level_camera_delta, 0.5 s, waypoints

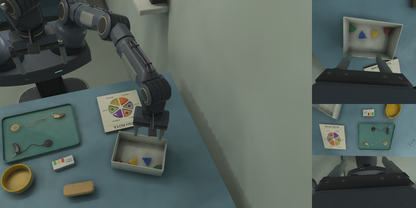R -272 597 525, 0 100 0, -90 0 -44, 110. L 62 795 413, -1 100 -10, -99 0 11, 75. Camera 888, 9 82 56, 99 -11 0

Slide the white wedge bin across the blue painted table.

R500500501 L504505489499502500500
